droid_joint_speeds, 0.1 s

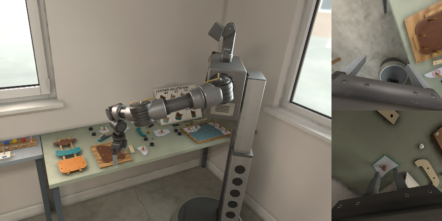R joints 12 90 -94 71 -8 19 79, 103 -766 61, 0 0 -100, -14 99 0, 36. L joints 75 27 -97 70 -72 -8 133, 577 259 132, 0 0 -100, 0 -100 0, 110. Torso joints 840. Base. Camera 157 1405 970, 13 -90 -41, -98 -17 5

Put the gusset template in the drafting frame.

[-0.05, -0.21, -0.03, -0.31, 0.08, 0.12, 0.03, 0.67, 0.00, -0.01, 0.00, -0.01, 0.00, 0.00, 0.00, 0.00, 0.000, 0.000, 0.000, 0.00]
